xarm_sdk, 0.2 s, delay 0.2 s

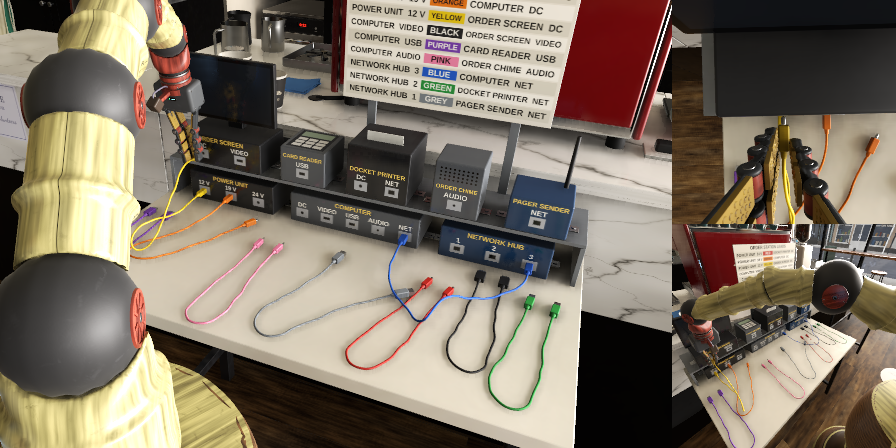R 559 657 144, 17 8 -98, 41 -91 0, 11. Base. Camera -83 -434 682, 62 60 -51, 71 -70 3
arm.set_servo_cartesian([559.4, 657.2, 144.0, 179.9, -10.8, 24.1])
arm.set_gripper_position(69)
base.move(0.0, 0.0, 0.0)

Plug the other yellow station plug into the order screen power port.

arm.set_servo_cartesian([570.8, 661.8, 145.5, 179.9, -10.9, 24.1])
arm.set_gripper_position(0)
